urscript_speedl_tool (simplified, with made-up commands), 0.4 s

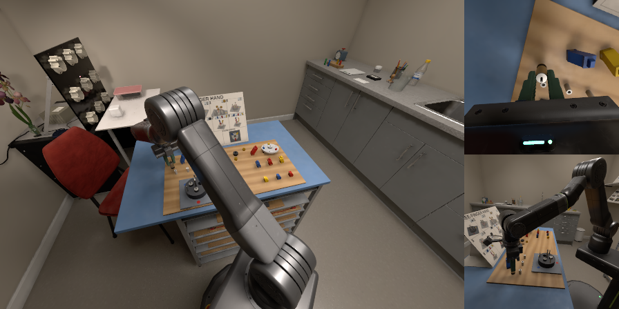R -309 608 595, 0 100 0, 78 0 62, 19. Base. Head 31 43. Camera 675, 0 68 73, 100 0 0

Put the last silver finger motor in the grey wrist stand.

speedl(in_tool([-0.137, 0.040, -0.132, 0.00, 0.00, 0.49]), a=5)
rq_move(255)
set_base([0.000, 0.000, 0.000])
set_head([0.00, 0.00])
